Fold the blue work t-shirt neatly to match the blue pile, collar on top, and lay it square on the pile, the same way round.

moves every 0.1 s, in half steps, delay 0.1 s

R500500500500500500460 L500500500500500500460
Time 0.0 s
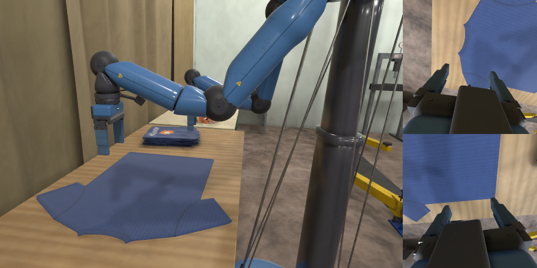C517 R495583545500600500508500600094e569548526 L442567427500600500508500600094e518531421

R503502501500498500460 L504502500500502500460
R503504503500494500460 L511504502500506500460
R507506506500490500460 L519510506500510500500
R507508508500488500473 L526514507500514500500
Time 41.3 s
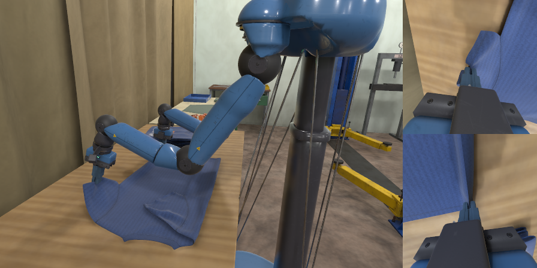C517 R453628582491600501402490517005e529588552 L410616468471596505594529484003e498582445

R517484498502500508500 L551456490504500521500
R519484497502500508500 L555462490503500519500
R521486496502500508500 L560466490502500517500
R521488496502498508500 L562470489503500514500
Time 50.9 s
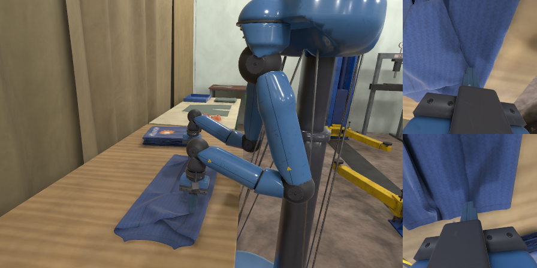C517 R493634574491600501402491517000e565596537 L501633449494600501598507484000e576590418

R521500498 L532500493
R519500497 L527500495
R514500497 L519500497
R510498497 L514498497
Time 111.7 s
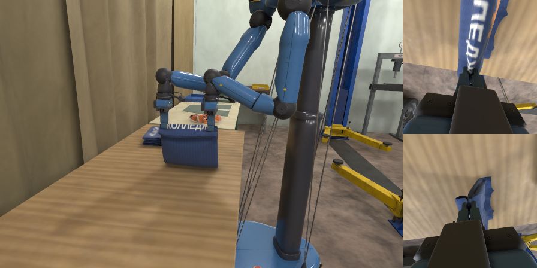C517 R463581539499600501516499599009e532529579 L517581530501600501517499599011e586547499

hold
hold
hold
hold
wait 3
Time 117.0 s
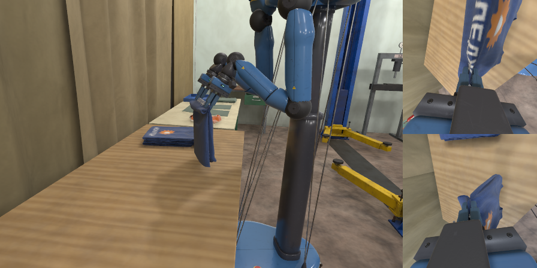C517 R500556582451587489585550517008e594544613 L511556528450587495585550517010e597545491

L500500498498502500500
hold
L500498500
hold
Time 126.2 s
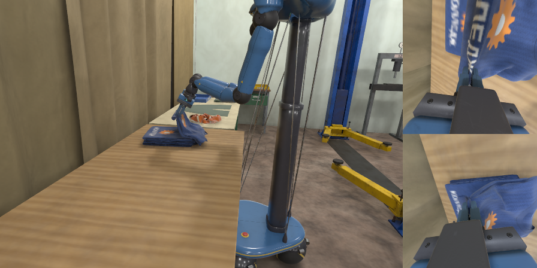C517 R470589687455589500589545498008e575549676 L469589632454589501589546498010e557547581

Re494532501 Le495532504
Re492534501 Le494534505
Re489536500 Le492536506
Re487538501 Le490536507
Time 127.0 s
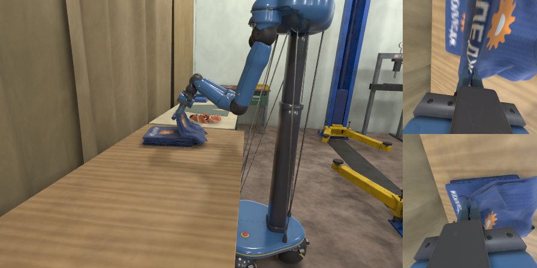C517 R470589687455589500589545498008e571564676 L469589632454589501589546498010e554562584

Re484536503 Le487534510
Re483536501 Le487534510
Re481534502 Le487534510
Re481534502 L500500500e485532511
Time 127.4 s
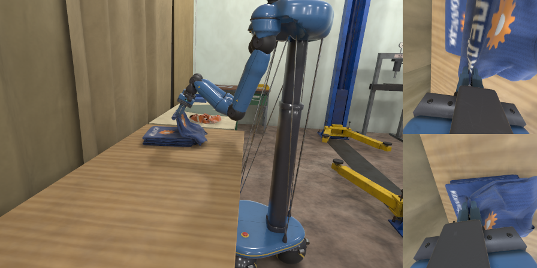C517 R470589687454589500589546498008e567572677 L469589632454589501589546498010e552570586

Re481534502 Le485532511
Re479534503 Le485532511
Re479532503 Le483530512
Re483526501 Le487524510
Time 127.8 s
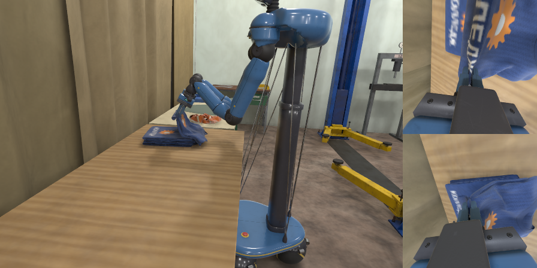C517 R470589687455589500589545498008e563580677 L469589632454589501589546498010e549577588

Re487518501 Le490518507
R500500500e492514501 L500500500e492512506
Re494512501 L502502499e495510504
Le496508502
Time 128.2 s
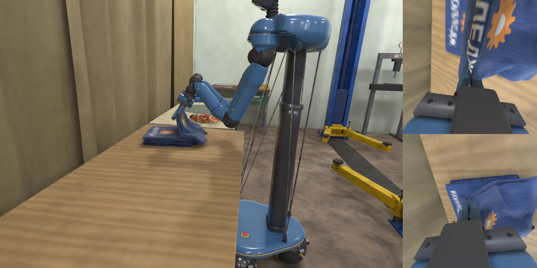C517 R470589687455589500589545498008e560584678 L469589632454589501589546498010e547582590

hold
hold
hold
R496506502501502497500 L495506498499500498500
R492512501 L488512499500500496500
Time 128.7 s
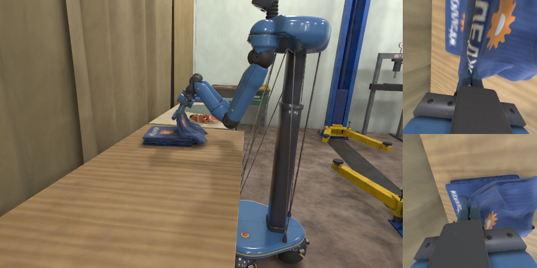C517 R470589687455589500589545498008e559585678 L469589632454589501589546498010e546583590

R484518498500500496500 L482516499499500494500
R478522499501500493500 L478520499499502492500
R471526500500500491500 L473528499500502491500
R469530499500500489500 L468532497500500491500
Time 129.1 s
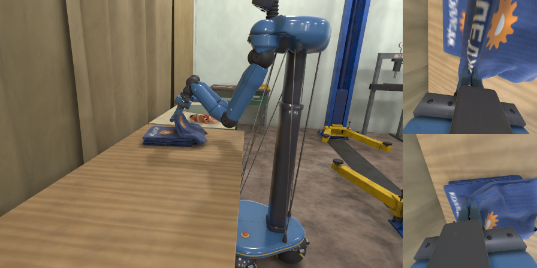C517 R466593687458591501591542498008e556584678 L465592632459591500591541498010e543582591

R467532499500502489500 L467532499500500489500
R467532499500502489500 L467532499500500489500
R465532500500500489500 L465532500500500489500
R465532500500500491500 L464532498500500489500
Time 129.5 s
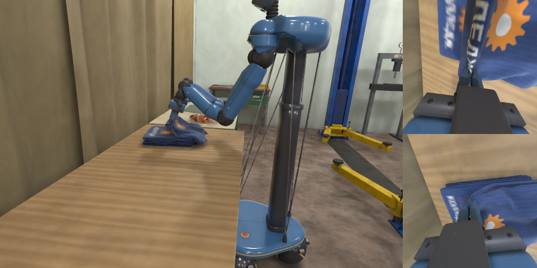C517 R459600687466594501594534498008e549581678 L458600631466594500594534498010e538579592

R467532499500500491500 L467532499500502491500
R468530501500500491500 L470530500500500491500
R468528501500500491500 L470528500500500491500
R470526500499500492500 L470526500500500491500
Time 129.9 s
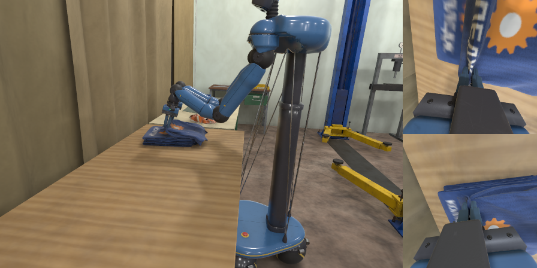C517 R451607687474596501596526498008e542577678 L450607631474596500596526498010e531575593

R472526502499500492500 L471526500500500491500
R472524502500502491500 L471524500500500491500
R474522501500502491500 L474522501500500491500
R476520500499500494500 L474520501499500492500
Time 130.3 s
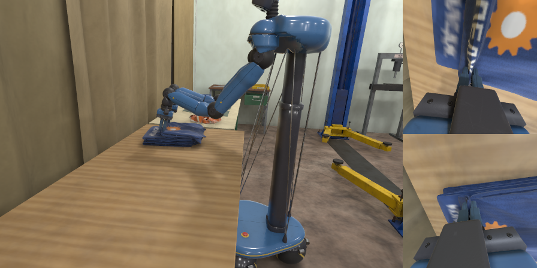C517 R445613687481598501598519498008e534571679 L443613631481598500598519498010e524570594

R476516500499500494500 L476516500499500494500
R478514501499500494500 L478514501500500496500
R478512501500500496500 L480514500500502496500
R480512500500500496500 L480512500500500496500
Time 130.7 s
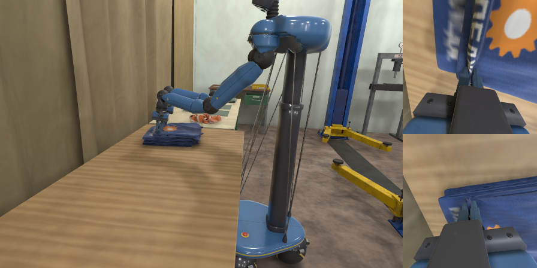C517 R440617687486599500599514498008e527565679 L438617632486599500599514498010e518564596

R485512500 L482510499500500496500
R486512502501500497500 L486510498498500496500
R487512501 L488510497
R489510500 L490510498
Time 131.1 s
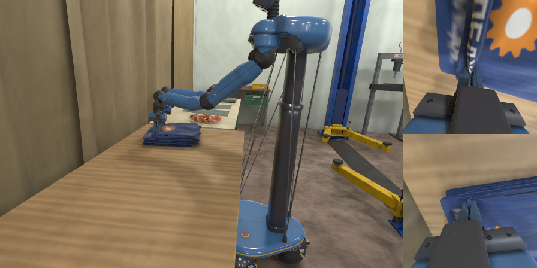C517 R437618687489599500599511498008e522560680 L436618632490599500599510497010e513559597

hold
L493510499
hold
hold
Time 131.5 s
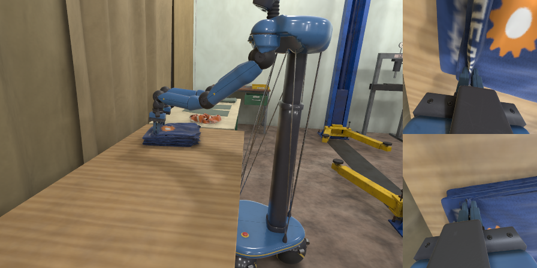C517 R436618687489599500599511498008e521559680 L435618632490599500599510497010e512558597

hold
R492510501500500500510 L493510499500498500510
R489510500502500499514 L490510498499498498512
R487510501502500499500 L488510499
R487510501499500498520 L488510499499500498518
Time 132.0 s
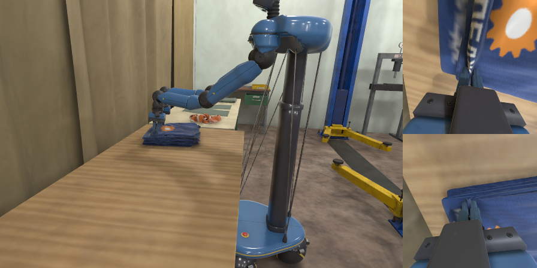C517 R435618687490599501599510498008e520557680 L434618632490600500600510498010e511557597

R487508501 L488508499
R491506500500500500510 L491506500500500500512
R496506500502500499500 L493502499
R497506499502500499506 L496502500500500500506
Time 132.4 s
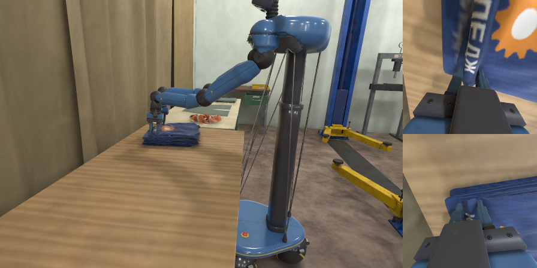C517 R433618687491600500600509498034e518554680 L432619632491600501600509498034e509554598

R494506501500500500500 L494502501499500498500
R494506501499500498507 L491504500499500498506
R494506501 L491504500
R494506501500500500506 L494502501500500500506
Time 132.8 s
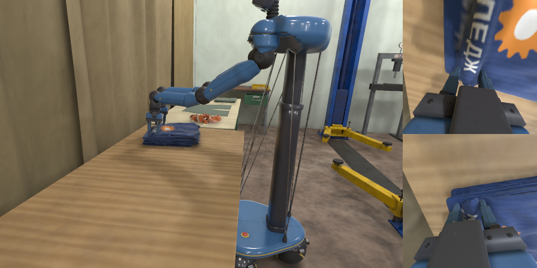C517 R432618687492600500600508498046e515551680 L431619632492600500600508498045e507551598

R493504499500500500500 L493500499
R496506500502500499506 L493502499499500498507
R494504501 L491502500
R496506500499500498500 L494502501
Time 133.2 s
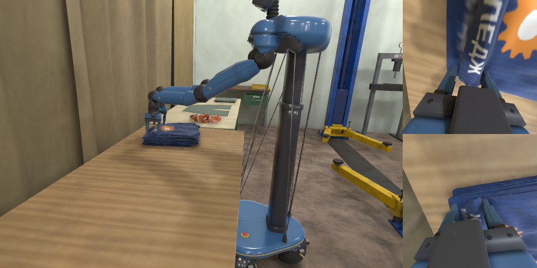C517 R430618687493600501600507498058e513548680 L429618632493600500600507498058e505548599

R496504500 L496500500
R497504499
hold
hold
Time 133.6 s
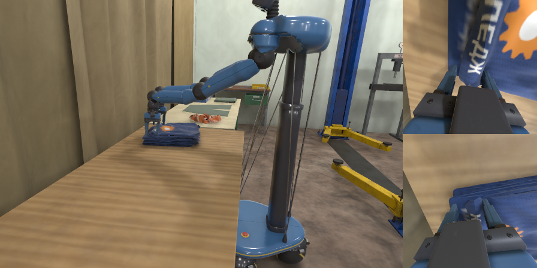C517 R430618687494600500600506498058e511544680 L429618632493600500600507498059e504546599

R496502500501500508500 L496500502501500506500
R494498501501500513500 L494496501500500511500
R496498500500498515500 L494494501499500513500
R493496499501498517500 L492494501500500515500
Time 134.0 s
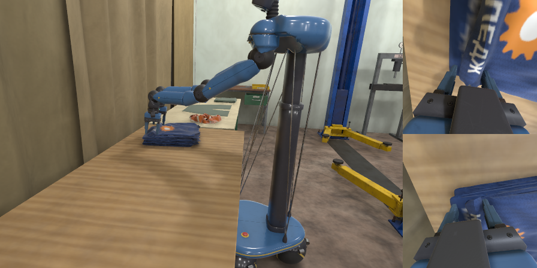C517 R429618687490599501599510498058e514549680 L428618632490599500599510498059e506550598

R491496500500500515500 L491496500500500515500
R487494501500500515500 L489494500500500515500
R487494501500500515500 L489494500499500513500
R487494499500500515500 L487496501499500513500
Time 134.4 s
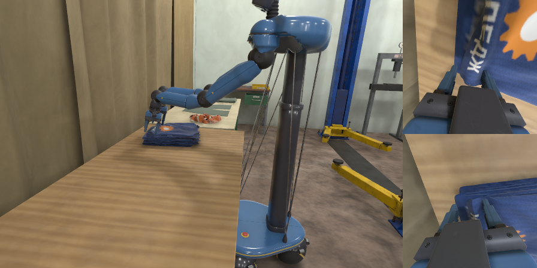C517 R427616687479598501598521499058e519557680 L426616632478598500598522498058e511556597

R487498499 L487498499
R487500499500500504500 L487498499
R487500499 L485500500
R486502502 L487502499
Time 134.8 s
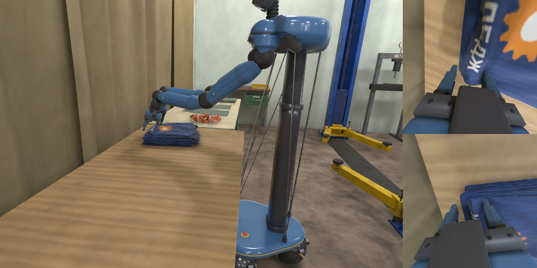C517 R425615687472596501596528499058e521558680 L424615632473596500596527498058e512557597

R486500502 L487500499
R487500501 L487500501
R487500499 L487500501
R487500499 L487500499
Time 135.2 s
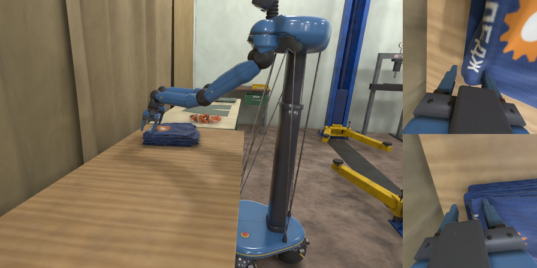C517 R422615687472596501596528499058e518554680 L421616632473596500596527498058e509553598

R487500499 L487500499
R487502499 L485500500
R485500500 L485500500
R485500500 L487500499
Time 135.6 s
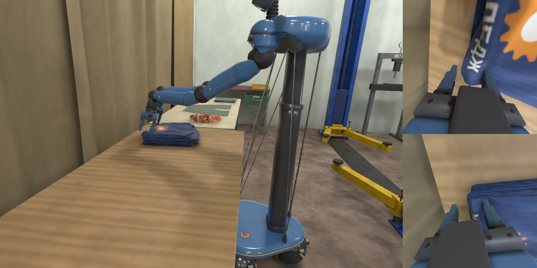C517 R419615687472596501596528499058e515550680 L418616632473596500596527498058e506549599

R485500500 L487500499
R487502501 L485500500
R487500501 L487500499
R487500501 L489500500
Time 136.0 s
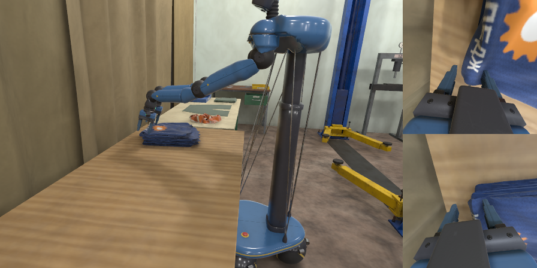C517 R416615687472596501596528499058e511543680 L415616632473596500596527498058e502542600

R489500500 L489500500
R491500500e472434502 L491498500e481448506
Re483460501 L496498500501500502500e493482503
Re502506499 Le505512498
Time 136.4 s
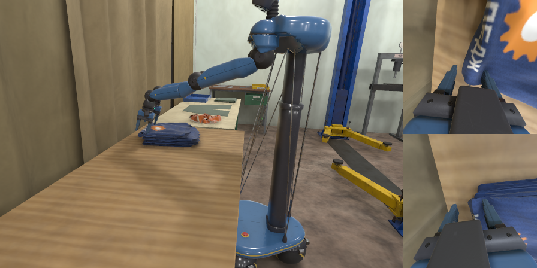C517 R414615687472596500596528499058e505532681 L413615632473596500596527498058e498532601

hold
L500500500e504506498
R500500500
hold
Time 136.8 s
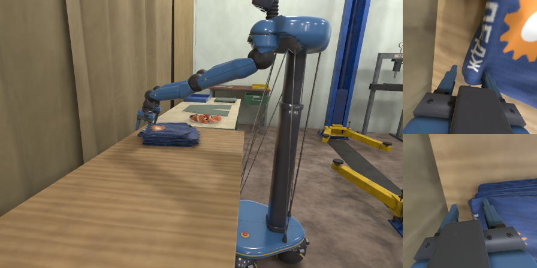C517 R414615687472596501596528499058e505532681 L413615632472596501596528498058e498534601

hold
hold
hold
R500494500e510526498 L498494501
R500484500e517542499 L496486502
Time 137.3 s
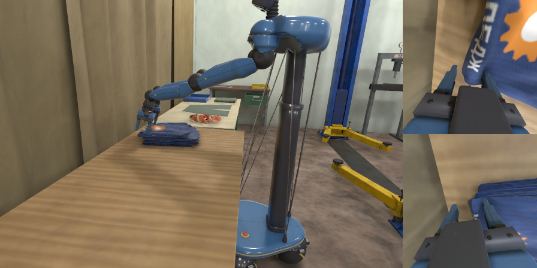C517 R414615687472596501596528499058e505532681 L413615632472596501596528498058e498534601

R502478499e515540500 L498476501499500498500
R504470500 L504472498
R506468499499500498500 L506468499
R508468499 L513468499
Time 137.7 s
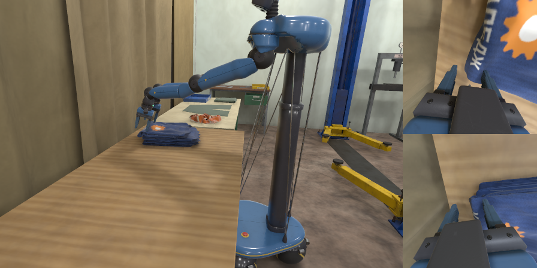C517 R414610687472596501596528499058e509541680 L412611632473596500596527498058e500537600

R517470499 L517472499
R528480498 L525482497499500498500
R540486497501502497500 L538486496
R553488496 L550488495
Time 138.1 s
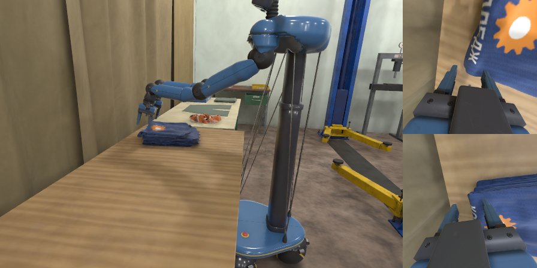C517 R418604687472596500596528499058e514548680 L416605632473596500596527498058e504547599

R559492495 L559490495
R559494495500498500492 L561494495499500498492
R557498496 L557498496
R555500500501500497484 L554500498499500498484
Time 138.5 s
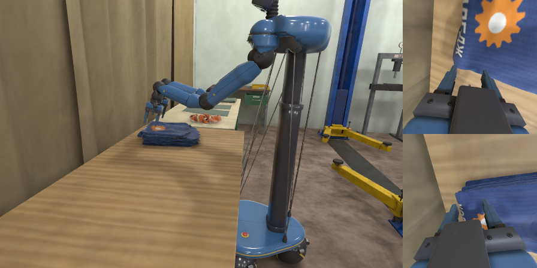C517 R430602686473596501596527498058e524562679 L428603631474596500596526498058e514560596

R554502502 L552502499
R554504502499500498476 L552502499501500497492
R554504504499500498500 L554502498
R554502504499500498492 L556502497499500498492
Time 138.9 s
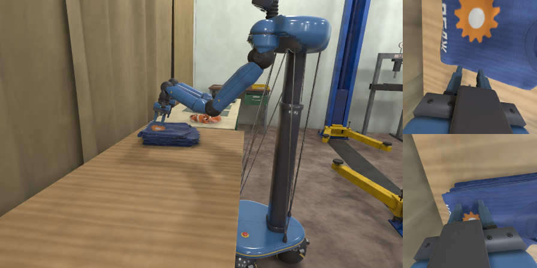C517 R442603686474597501596526498034e533570679 L440603630475597500597525498034e523568595

R556504503 L556504497
R558506502501500497494 L556506499499500498494
R563508503 L560508497
R564510502 L564510496
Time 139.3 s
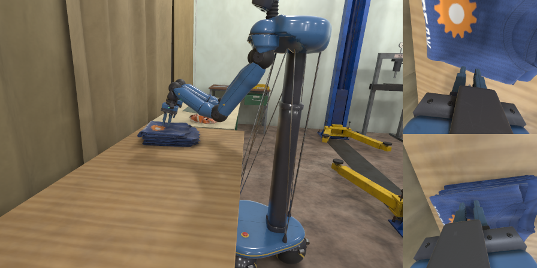C517 R455603687475597501597525498020e543577679 L452603630475597500597525498020e531575592

R566514501499500498500 L566514497
R566516501 L565516497
R562520501 L558520498499500498500
R554522502 L551522497
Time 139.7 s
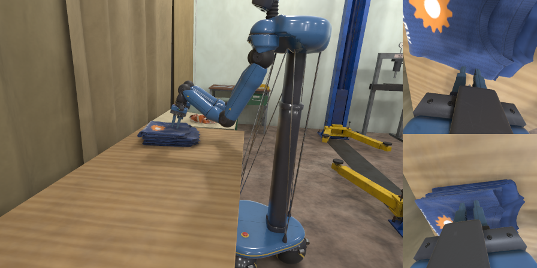C517 R469606687475597501597525498020e555584678 L466606629475597500597525498020e542581589

R540522502 L540522497501500497500
R530522498501500497500 L530522500
R521520497 L520520500
R513520499499500498500 L511518500
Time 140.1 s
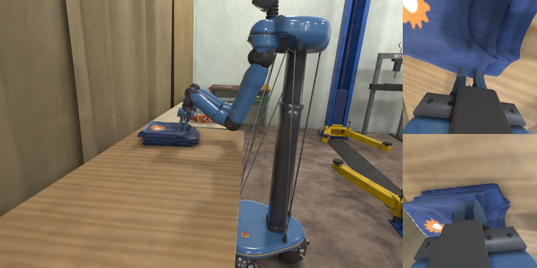C517 R479611688476597501597524498020e565587677 L476611629477597500597523498020e549585586

R506516499 L506516499499500498500
R504510500 L504512500
R502506499
R500502500
